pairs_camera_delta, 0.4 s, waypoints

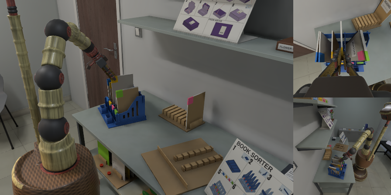R -223 -133 1740, 50 66 56, 40 40 -83, 6. Base. Camera 917, -1 -90 -44

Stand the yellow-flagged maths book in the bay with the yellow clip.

position x=-5 y=+43 z=+33 rotation rx=-3.2 ry=+0.5 rz=-0.9 grip=-6 | base forward=+0 left=+0 turn_left=+0.0
